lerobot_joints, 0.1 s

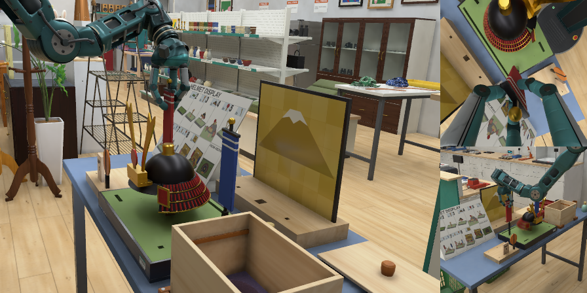R joints -6 30 84 -49 -103 -120, 536 -55 1026, -7 -16 -98, -29 95 -13, 2, tips 0 -7 150, 13 8 152, -5 3 151. Torso joints 813. Base. Camera -60 -944 1208, 63 73 -26, 77 -64 5
{"j1.pos": -6.1, "j2.pos": 30.1, "j3.pos": 83.8, "j4.pos": -49.4, "j5.pos": -102.8, "j6.pos": -119.7, "grip.pos": 1, "thumb_x.pos": 0.0, "thumb_y.pos": -6.7, "thumb_z.pos": 149.9, "index_x.pos": 13.3, "index_y.pos": 7.7, "index_z.pos": 152.1, "middle_x.pos": -5.2, "middle_y.pos": 3.0, "middle_z.pos": 150.8, "t1.pos": 813.1, "forward.pos": 0.0, "left.pos": 0.0, "turn_left.pos": 0.0}

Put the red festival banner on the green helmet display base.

{"j1.pos": -6.1, "j2.pos": 29.7, "j3.pos": 83.1, "j4.pos": -49.2, "j5.pos": -102.1, "j6.pos": -118.8, "grip.pos": 15, "thumb_x.pos": 0.0, "thumb_y.pos": 13.5, "thumb_z.pos": 136.3, "index_x.pos": -17.5, "index_y.pos": -10.6, "index_z.pos": 128.0, "middle_x.pos": 21.9, "middle_y.pos": -13.0, "middle_z.pos": 126.9, "t1.pos": 813.1, "forward.pos": 0.1, "left.pos": 0.0, "turn_left.pos": 0.0}
